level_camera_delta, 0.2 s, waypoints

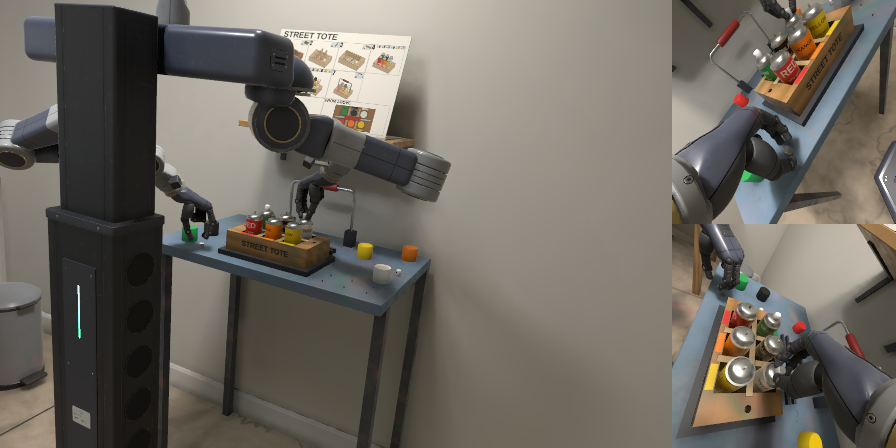R -45 329 1348, -4 100 5, -65 -6 76, 3, tips 18 38 124, 25 59 125, 5 53 124, -10 43 56, -22 42 51. L -336 413 1334, 4 100 2, -82 5 -57, 25, tips 16 -27 124, 24 -66 125, 6 -67 125, -10 -40 66, -22 -39 59. Base. Camera 460, 3 25 97, 99 -11 0

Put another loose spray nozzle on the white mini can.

R499507498499500500497t501524489i497487495m500490495r500500500l500500500 L500500500500500500501t500500500m500500500r500500500l500500499
